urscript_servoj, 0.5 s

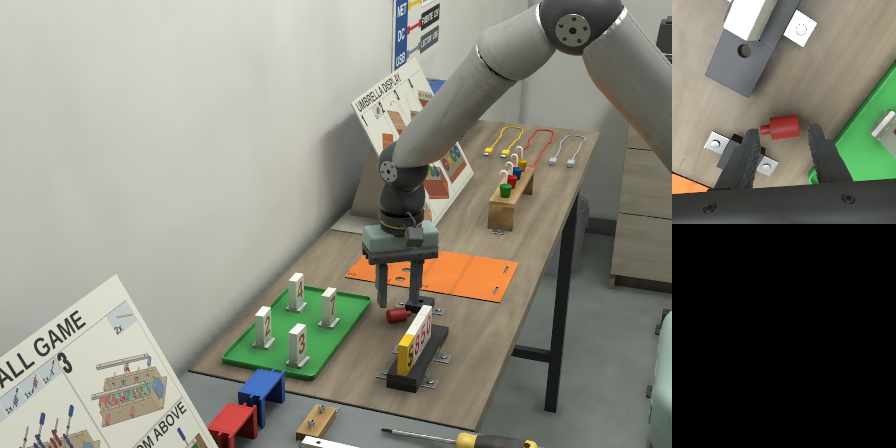R joints -18 37 -25 108 23 39 35, 538 -19 47, 2 -2 -100, 82 57 0, 42. Torso joints 540. Base. Camera 150 1283 732, 33 -86 -38, -93 -36 0
servoj([-0.3133, 0.6470, -0.4407, 1.8846, 0.3952, 0.6804, 0.6035])
rq_move(157)
set_torso([0.540])
set_base([0.000, 0.000, 0.0000])

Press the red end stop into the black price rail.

servoj([-0.5853, 0.7123, -0.6933, 1.8908, 0.3770, 0.6779, 1.1475])
